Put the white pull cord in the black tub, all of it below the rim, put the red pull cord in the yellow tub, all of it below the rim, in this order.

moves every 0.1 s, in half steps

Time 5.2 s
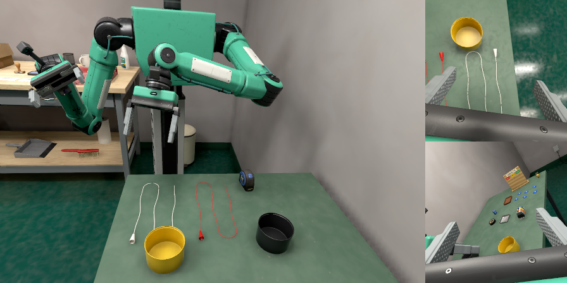C528 R409553396553508416422544455110e370621500 L465580391490585449401497514110e553557457

L504500493496490491500e490478490
hold
hold
L502498502
hold
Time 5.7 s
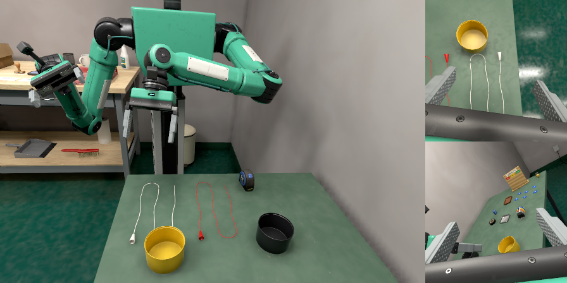C528 R410553396553508416422544455110e370621500 L465580390494585448401500511110e552554455

hold
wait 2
L501496506
L503496507
L503496505
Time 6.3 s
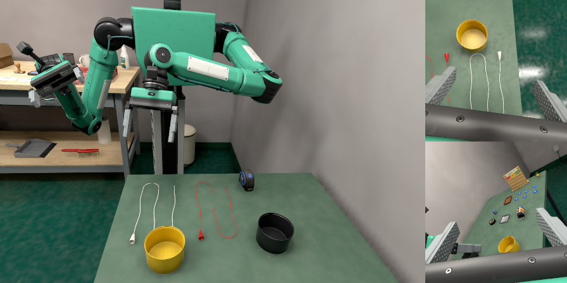C528 R409553396553508416422544455110e370621500 L466580391494585448401500511110e552554455

hold
hold
L501510504498500500495
L501524506498500500482
L500546508
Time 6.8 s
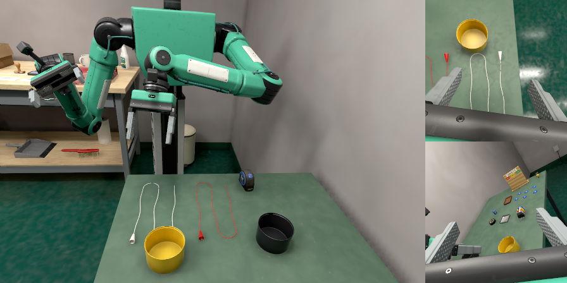C528 R409553396553508416422544455110e370621500 L465582391494585447401500511092e552555456

L502564509500500500481
L502584511
L501594513500500500483
L501598515
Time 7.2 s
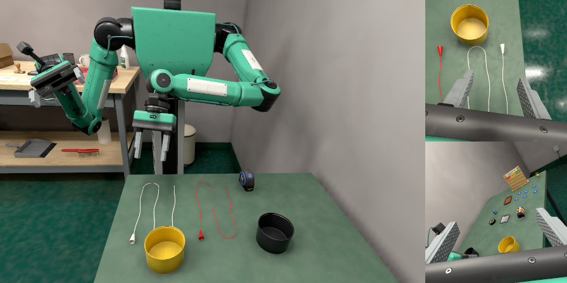C528 R409553396553508416422544455110e370621500 L465599393494585447401500511056e553564459

L503598515500500500490
L503598515
L501596515
L501586513
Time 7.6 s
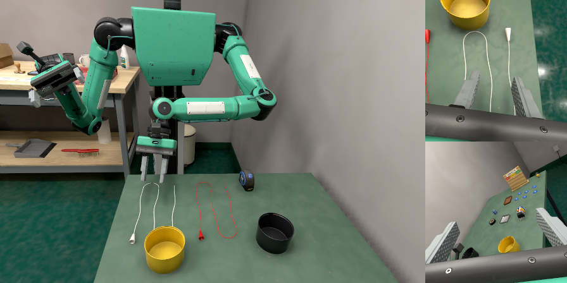C528 R409553396553508416422544455110e370621500 L465620395494585448401500511046e552574464

L502574511
L502552509
L501534506
L501514504
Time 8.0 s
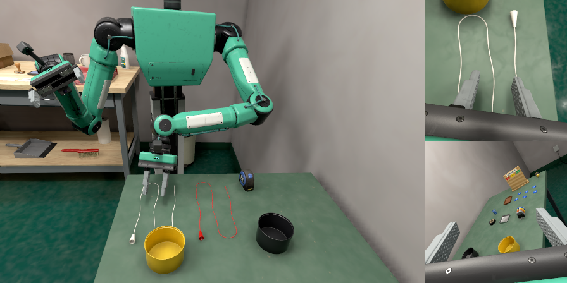C528 R409553396553508416422544455110e370621500 L465632396494585448401500511046e552580467

hold
hold
hold
L500506498508500500497
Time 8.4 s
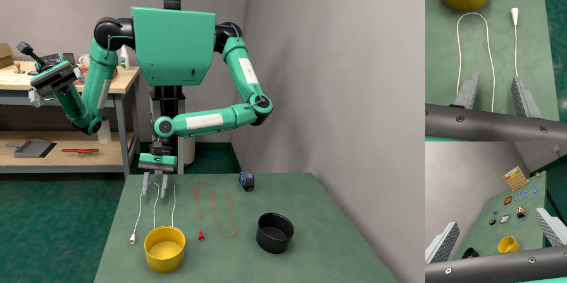C528 R409553396553508416422544455110e370621500 L465633397494585448401500511045e551580468

L499514496516500500491
L499520494525500497500
L501524494529498496496
L500524498529498496500
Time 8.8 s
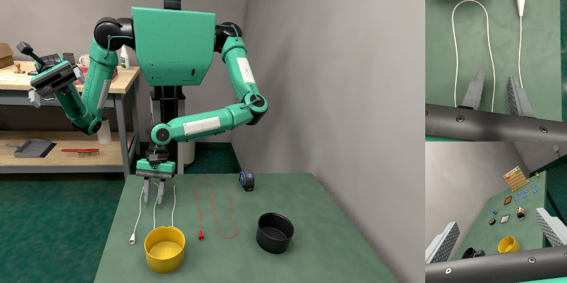C528 R409553396553508416422544455110e370621500 L465639395496594465401500511033e546579465

L500526500529500498500
L501526504527500498500
L501524504521500498500
L501522504513500499500
